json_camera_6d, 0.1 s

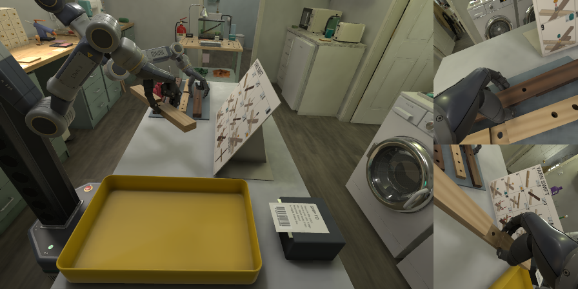R -158 -113 647, 12 90 43, 73 -37 57, 34, tips 15 23 124, 23 72 125, 6 72 125, -10 43 56, -22 42 51. L -99 -255 1107, -4 96 27, -100 -2 -9, 47, tips 15 -16 124, 23 -78 126, 6 -78 125, -10 -40 66, -22 -39 60. Base. Camera 1276, 6 -81 -58
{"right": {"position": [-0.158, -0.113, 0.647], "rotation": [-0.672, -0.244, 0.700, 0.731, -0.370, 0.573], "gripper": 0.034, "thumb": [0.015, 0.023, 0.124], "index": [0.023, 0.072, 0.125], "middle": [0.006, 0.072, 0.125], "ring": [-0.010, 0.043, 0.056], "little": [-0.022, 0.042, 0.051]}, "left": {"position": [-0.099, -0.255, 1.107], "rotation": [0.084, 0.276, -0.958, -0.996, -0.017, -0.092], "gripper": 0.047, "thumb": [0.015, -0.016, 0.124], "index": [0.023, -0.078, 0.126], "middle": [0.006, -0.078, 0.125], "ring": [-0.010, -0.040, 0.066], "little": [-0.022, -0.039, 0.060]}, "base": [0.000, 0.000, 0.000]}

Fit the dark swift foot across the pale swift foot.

{"right": {"position": [-0.158, -0.114, 0.647], "rotation": [-0.672, -0.246, 0.698, 0.731, -0.370, 0.573], "gripper": 0.019, "thumb": [0.018, 0.057, 0.111], "index": [0.021, 0.053, 0.119], "middle": [0.005, 0.056, 0.119], "ring": [-0.010, 0.043, 0.056], "little": [-0.021, 0.042, 0.051]}, "left": {"position": [-0.099, -0.255, 1.108], "rotation": [0.084, 0.277, -0.957, -0.996, -0.015, -0.092], "gripper": 0.039, "thumb": [0.015, -0.021, 0.124], "index": [0.023, -0.073, 0.126], "middle": [0.006, -0.074, 0.125], "ring": [-0.010, -0.040, 0.066], "little": [-0.021, -0.039, 0.059]}, "base": [0.000, 0.000, 0.000]}
